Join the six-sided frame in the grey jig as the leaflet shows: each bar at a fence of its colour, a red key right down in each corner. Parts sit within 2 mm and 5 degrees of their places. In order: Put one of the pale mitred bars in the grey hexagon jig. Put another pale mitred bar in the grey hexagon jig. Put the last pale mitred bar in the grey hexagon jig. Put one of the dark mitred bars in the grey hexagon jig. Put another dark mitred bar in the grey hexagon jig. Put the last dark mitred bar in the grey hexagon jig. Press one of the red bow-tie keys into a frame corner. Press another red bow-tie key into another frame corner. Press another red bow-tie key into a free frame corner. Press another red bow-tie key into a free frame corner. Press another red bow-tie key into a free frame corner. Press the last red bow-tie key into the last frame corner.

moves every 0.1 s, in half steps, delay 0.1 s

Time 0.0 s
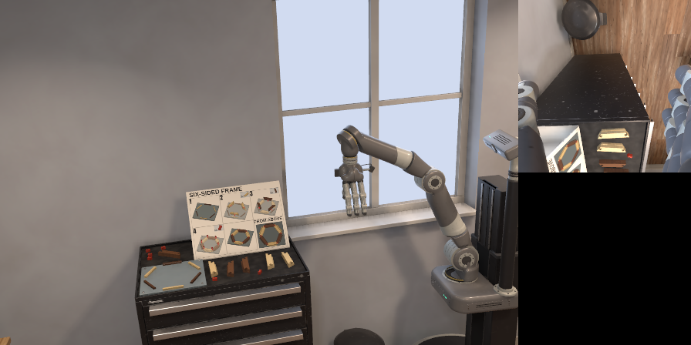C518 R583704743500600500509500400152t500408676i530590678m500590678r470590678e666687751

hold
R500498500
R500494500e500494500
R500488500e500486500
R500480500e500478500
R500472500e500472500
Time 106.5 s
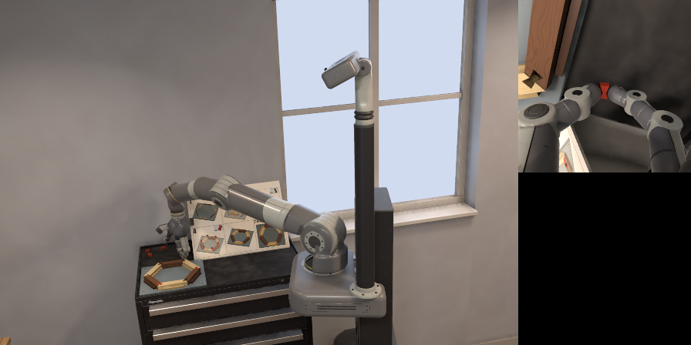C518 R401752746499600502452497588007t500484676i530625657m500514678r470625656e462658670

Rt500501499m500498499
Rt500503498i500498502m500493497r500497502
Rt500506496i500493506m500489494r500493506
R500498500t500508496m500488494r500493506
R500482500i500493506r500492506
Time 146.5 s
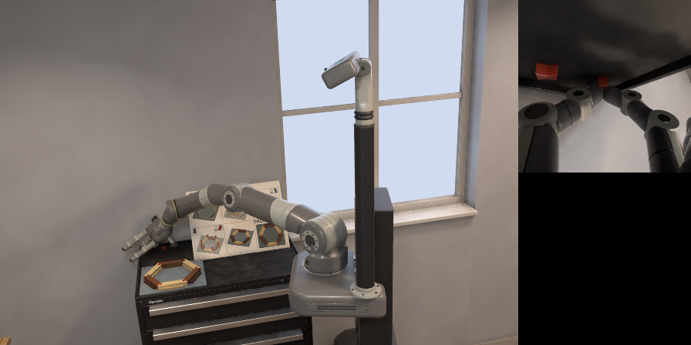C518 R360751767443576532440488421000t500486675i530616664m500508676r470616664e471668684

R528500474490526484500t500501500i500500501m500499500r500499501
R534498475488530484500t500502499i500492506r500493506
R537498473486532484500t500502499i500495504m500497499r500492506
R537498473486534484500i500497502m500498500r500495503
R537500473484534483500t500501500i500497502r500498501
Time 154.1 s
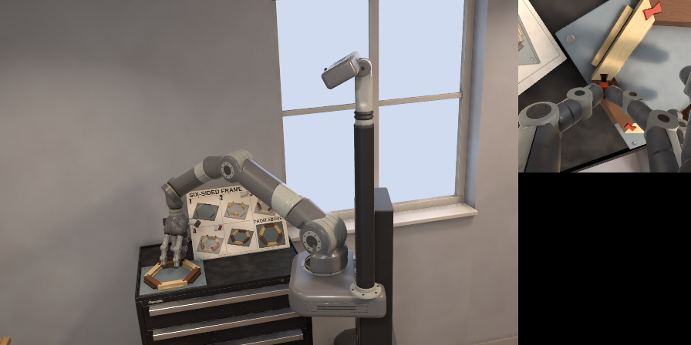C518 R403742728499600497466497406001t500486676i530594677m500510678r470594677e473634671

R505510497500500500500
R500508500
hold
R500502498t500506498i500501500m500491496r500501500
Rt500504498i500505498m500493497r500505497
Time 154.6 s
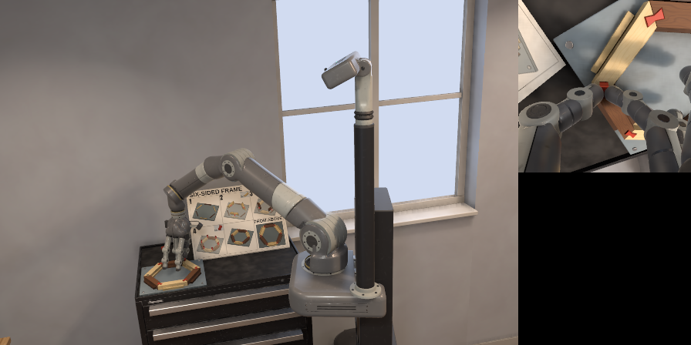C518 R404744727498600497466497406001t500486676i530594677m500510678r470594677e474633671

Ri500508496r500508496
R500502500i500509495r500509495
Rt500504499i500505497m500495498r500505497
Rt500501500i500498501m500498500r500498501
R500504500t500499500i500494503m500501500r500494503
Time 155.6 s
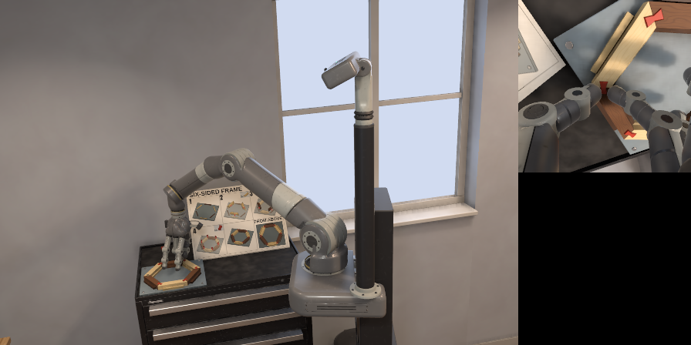C518 R404744727498600497466497406008t500483675i530598675m500514678r470597675e474633671

R510498528i500519488r500520488
R509510522t500499500i500515489m500501500r500515490
R505514509i500509493r500508493
R500512498i500506495r500504496
R498508498i500503497r500504496
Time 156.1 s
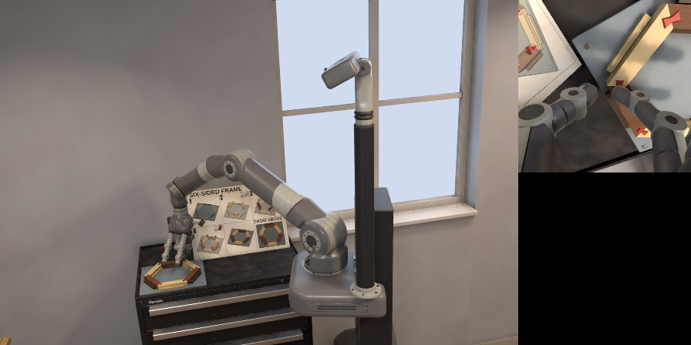C518 R406743732498600497466497406016t500479676i530622660m500519678r470621660e475635674

Rr500503497
R500502500r500503497
Ri500504496r500503497
Rr500503497
Rr500503497
Rt500504500i500503497m500497500r500507494
R500498500m500496500
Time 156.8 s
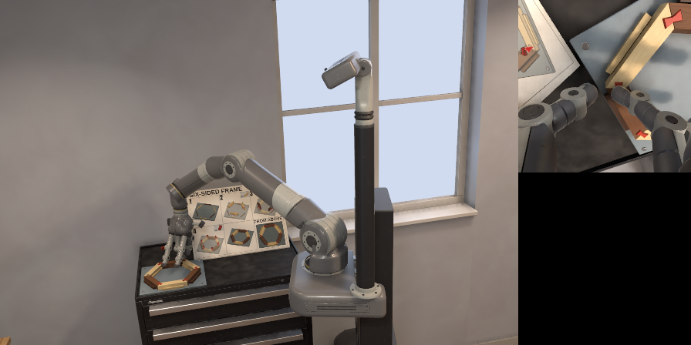C518 R406744732498600497466497406016t500479676i530622660m500518678r470617664e475635674

R500492502t500505500m500496500
R491482503502504502500t500502499i500503497m500496499r500502498
R481476505501508506500t500505498i500500499m500492497r500497502
R462484512504514513500t500501500i500504496m500499500r500501499
R447496526507522519500t500503499i500504497m500497499r500499501
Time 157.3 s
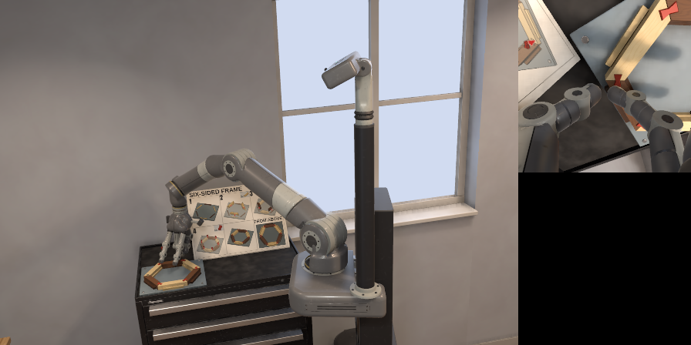C518 R404741733496600498463497407005t500484675i530619662m500512677r470623659e475634673

R445502542508524524500t500505499i500501499m500494498r500492506
R451502555510526526500t500499501i500505495m500501501r500501499
R457500564512526526500i500504496m500504502
R458500570514526525500m500505502
R460502573515526523500
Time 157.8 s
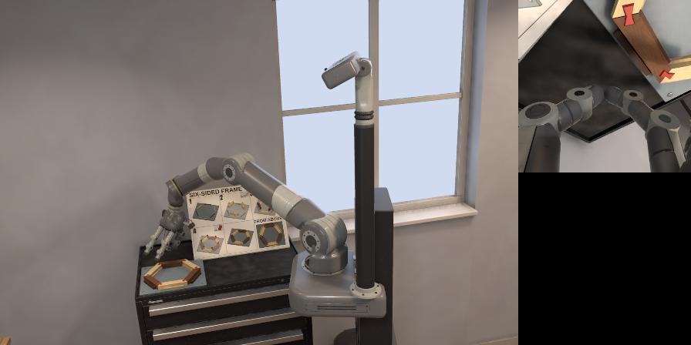C518 R390740745476597509444494418001t500486675i530622659m500511677r470622659e474639676

R462502573517526523500
R464500573519526523500
R462500573519526521500
R460502571519524519500
R466504563520522517500
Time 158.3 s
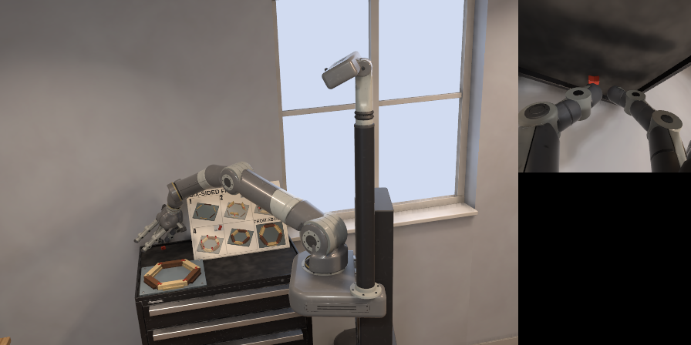C518 R379740765463588530426491433005t500485676i530624657m500513678r470624657e471649678

R475510543514516512500
R486516524509508508500
R494514511506504503500
hold
hold
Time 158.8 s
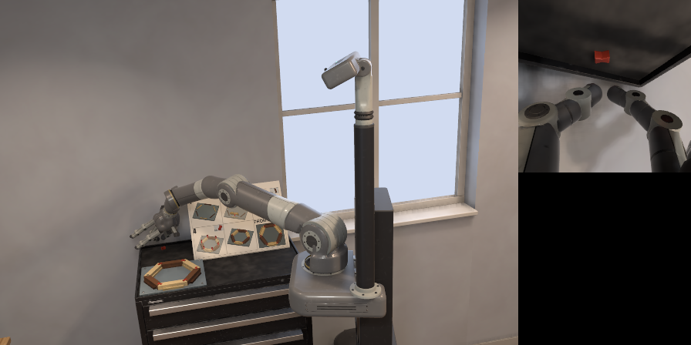C518 R373743775460581543419491442005t500485676i530624657m500513678r470624657e468660678

hold
R500510500502498500500
R500522500
R502530500500496500500
R500530500
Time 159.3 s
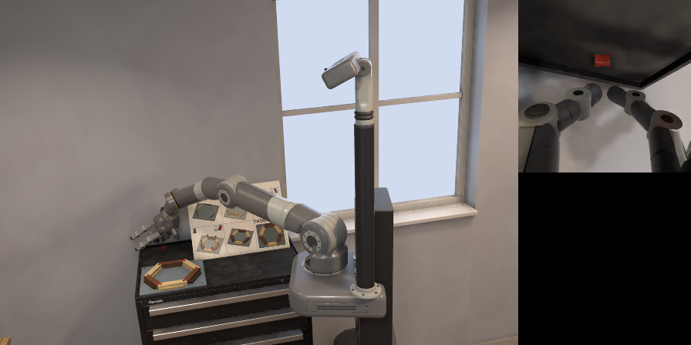C518 R373746775460580543420491441005t500485676i530624657m500513678r470624657e468661678

R500524502
R500516500
R500506500
hold
hold
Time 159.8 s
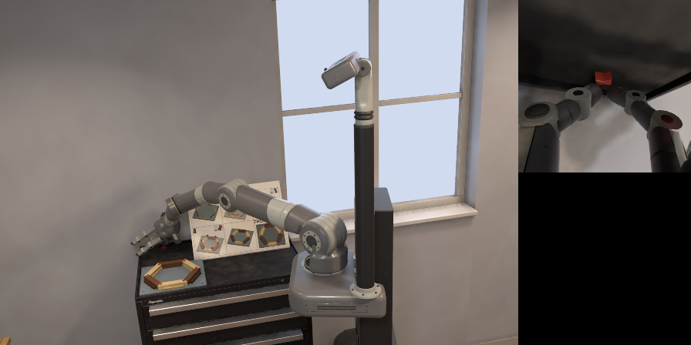C518 R373751775459581543420491440005t500485676i530624657m500513678r470624657e468664680

R505500495498498500500
R510500489496498497500
R513498484495500495500
R516498478491500494500
R518498477489498492500
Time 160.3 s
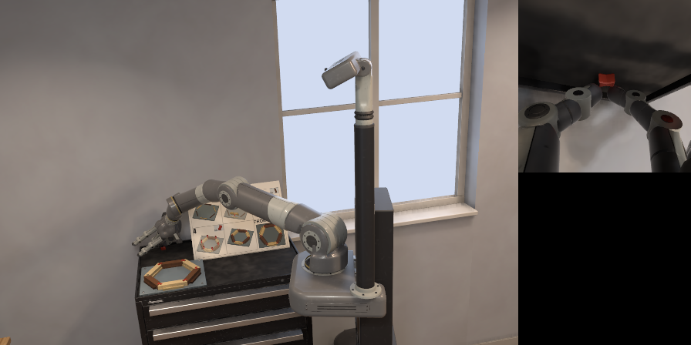C518 R374751773460582540421491440005t500485676i530624657m500513678r470624657e468661679

R520498477487498492500
R518500475487500492500
R516500474487500492500
R516498474487498492500
R520498477487498490500
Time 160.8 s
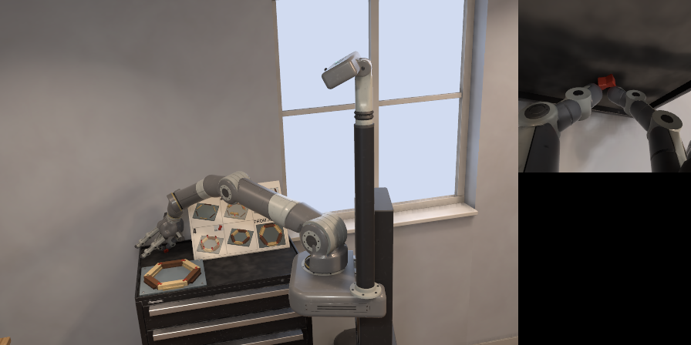C518 R379751766466589531421490440005t500485676i530624657m500513678r470624657e469657679

R520498477487498490500
R516498476487498492500
R518500477487498492500
R520500477487500492500
R518500475487500490500
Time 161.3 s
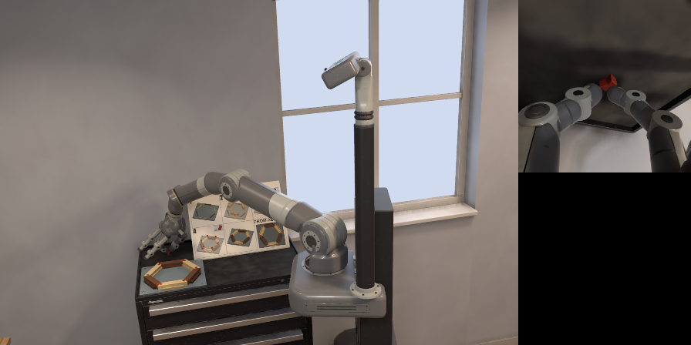C518 R385751759472594520421489439005t500485676i530624657m500513678r470624657e470655680

R518498475487498490500
R518500477487498492500
R518500477487498492500
R518500477487498492500
R518500477487500492500
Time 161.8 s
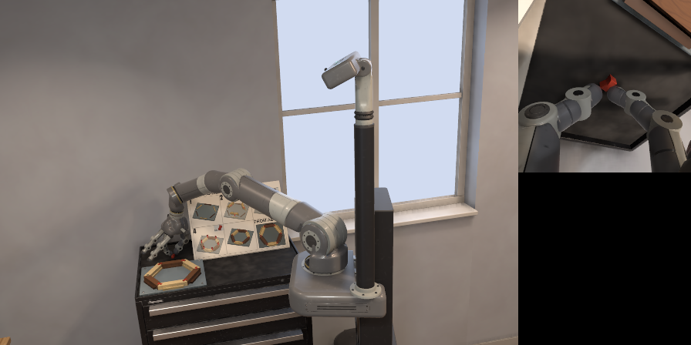C518 R390751753480598508421489440005t500485676i530624657m500513678r470624657e471654680

R518500479489500492500
R513500482491498492500
R508500491
R503500496
hold
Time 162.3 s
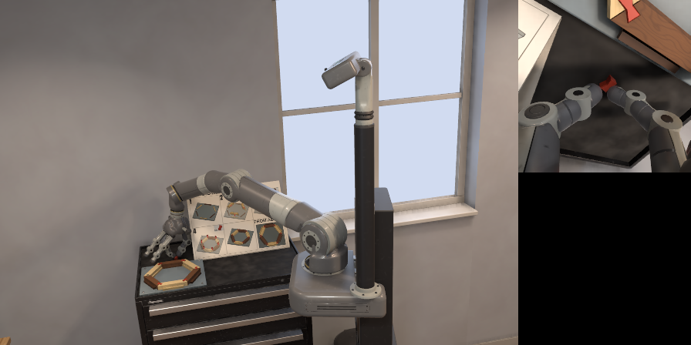C518 R394751747486599500421489440005t500485676i530624657m500513678r470624657e471655680

hold
R500488500500502500500t500495500m500505500
R500476500500506500500t500494500
R500476498500514498500
R501486496501524496500
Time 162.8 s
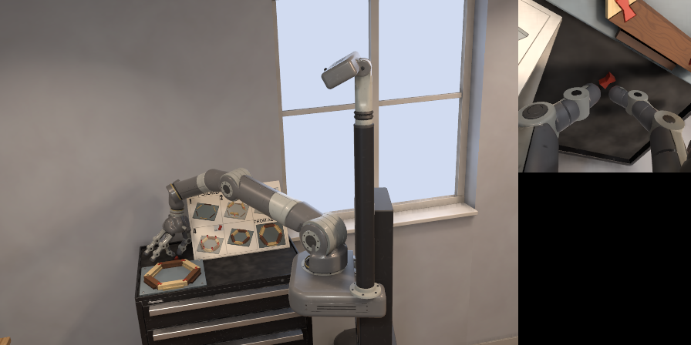C518 R394748747486599500420489441012t500482676i530624657m500517678r470624657e471653680

R499494496501530496500t500499500
R499496496503532496500
R499496496503534496500
R499496494501534496500
R499498494501532496500
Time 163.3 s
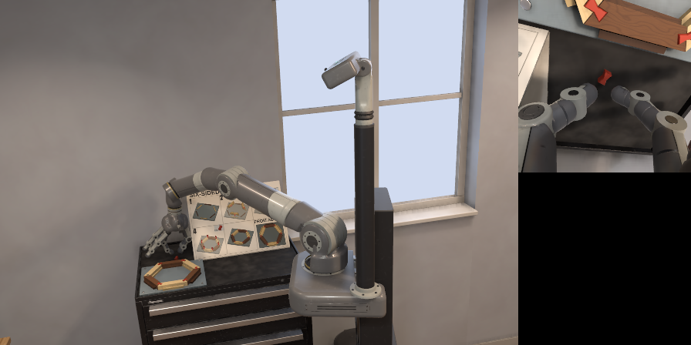C518 R394746746490599505406492466016t500479676i530624657m500518678r470624657e468651676

R499498496501532496500
R499498496501534496500
R501498496501534496500
R499500496501530496500
R499500496501526496500
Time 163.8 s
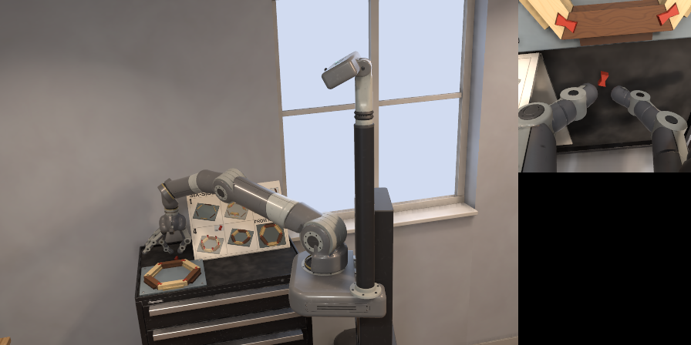C518 R394745745495600508400496498016t500479676i530624657m500518678r470624657e465653673

R500500498500520498500
R500500498500512500500
hold
hold
R498514500500500500500
